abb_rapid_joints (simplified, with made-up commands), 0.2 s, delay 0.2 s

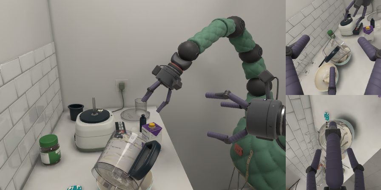R joints -31 26 19 75 -44 37 105, 662 89 287, 62 17 -76, -56 -59 -58, 74. L joints 39 3 17 89 70 76 62, 545 367 374, 67 -72 -15, -73 -68 1, 102. Torso joints 248. Camera 778 846 600, -11 -93 -34, -99 12 0
T_ROB_R: MoveAbsJ [-31.4,25.5,19.1,75.2,-43.6,36.7,104.6], v10, fine, tool0;
T_ROB_R: g_MoveTo 73.7;
T_ROB_L: MoveAbsJ [39.1,2.6,17.1,88.7,70.4,76.1,61.5], v10, fine, tool0;
T_ROB_L: g_MoveTo 102.0;
Set_torso [247.5];

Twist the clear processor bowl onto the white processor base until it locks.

T_ROB_R: MoveAbsJ [-38.5,33.1,21.9,68.1,-53.7,30.4,107.6], v300, fine, tool0;
